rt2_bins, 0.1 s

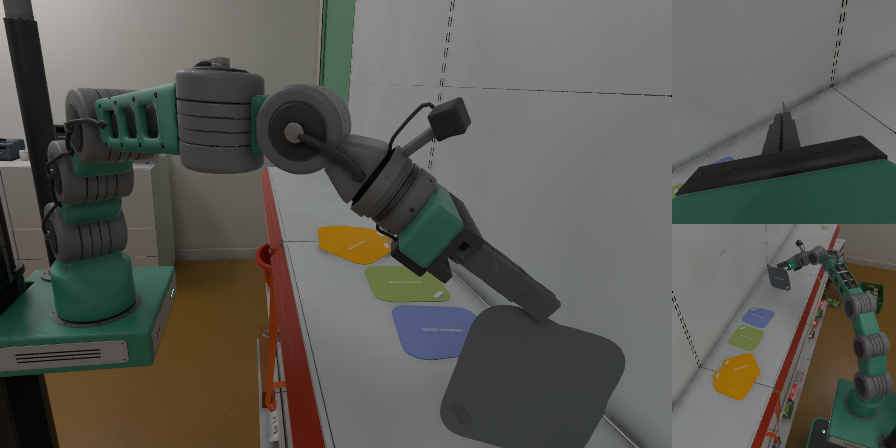R 625 -532 1242, 80 -29 -53, -34 -94 0, 1. Camera 368 -813 1417, 21 92 -33, 98 -20 6

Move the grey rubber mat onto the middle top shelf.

0 133 140 120 129 129 127 247
